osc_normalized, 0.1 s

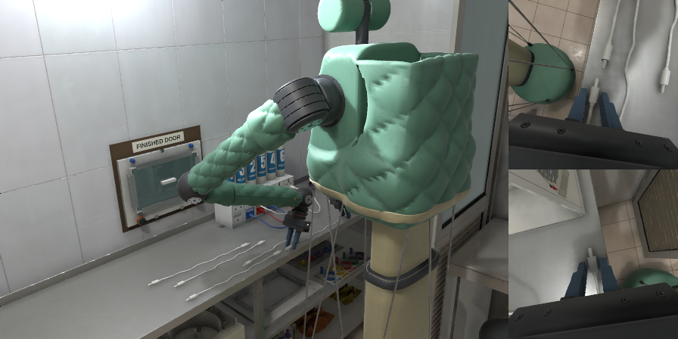R 431 -415 15, 4 -41 -91, -100 -10 0, 23. L 394 -10 15, -3 40 -91, 100 9 0, 23. Base. Camera -764 1078 880, 75 -59 -31, -63 -78 -4

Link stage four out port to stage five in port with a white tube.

[0.000, 0.000, 0.000, 0.000, 0.000, 0.000, 1.00, 0.000, 0.000, 0.000, 0.000, 0.000, 0.000, 0.99, 0.000, 0.000, 0.000]
